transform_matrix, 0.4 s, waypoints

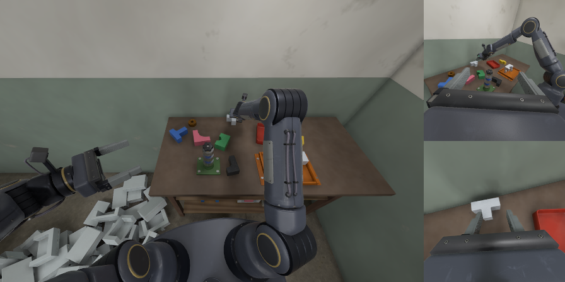R 701 -288 95, 65 -23 -73, -33 -94 0, 54. L 317 176 348, 45 -88 -13, -88 -46 10, 110. Camera 48 -12 699, 62 -11 -77, -17 -99 0
right matrix: 0.685 -0.332 0.649 0.701 -0.243 -0.943 -0.226 -0.288 0.687 -0.003 -0.726 0.095; gripper: 0.054
left matrix: 0.148 -0.881 0.449 0.317 -0.065 -0.462 -0.885 0.176 0.987 0.101 -0.126 0.348; gripper: 0.110

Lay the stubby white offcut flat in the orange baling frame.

right matrix: 0.696 -0.223 0.682 0.722 -0.167 -0.975 -0.148 -0.270 0.698 -0.011 -0.716 0.086
left matrix: 0.147 -0.882 0.449 0.317 -0.066 -0.461 -0.885 0.175 0.987 0.100 -0.125 0.348
